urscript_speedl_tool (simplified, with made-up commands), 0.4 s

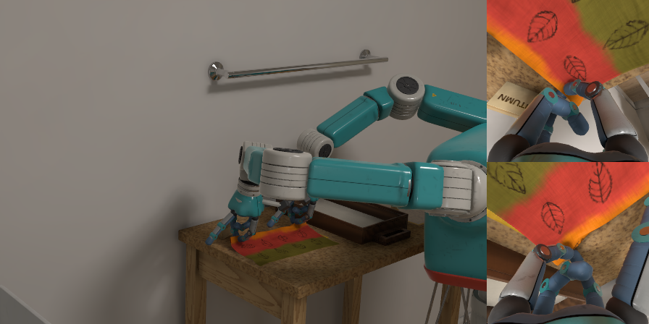R 159 648 1800, -14 98 15, -64 -21 74, 0, tips 0 1 118, 98 0 107, 0 11 124, 17 0 79. L 13 647 1671, -14 98 15, 64 21 -74, 0, tips 0 2 120, -17 0 79, 0 -10 123, -97 0 107. Base. Camera 672, 1 27 96, 100 -3 0

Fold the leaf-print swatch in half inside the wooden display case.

right: speedl(in_tool([-0.008, 0.010, -0.086, 0.06, 0.01, -0.21]), a=5)
right: rq_move(255)
right: set_thumb([0.000, 0.000, 0.000])
right: set_index([0.000, 0.000, 0.000])
right: set_middle([0.000, 0.000, 0.000])
right: set_ring([0.000, 0.000, 0.000])
left: speedl(in_tool([0.017, 0.029, -0.096, -0.10, 0.00, -0.21]), a=5)
left: rq_move(255)
left: set_thumb([0.000, 0.000, 0.000])
left: set_index([0.000, 0.000, 0.000])
left: set_middle([0.000, 0.000, 0.000])
left: set_ring([0.000, 0.000, 0.000])
set_base([0.000, 0.000, 0.000])
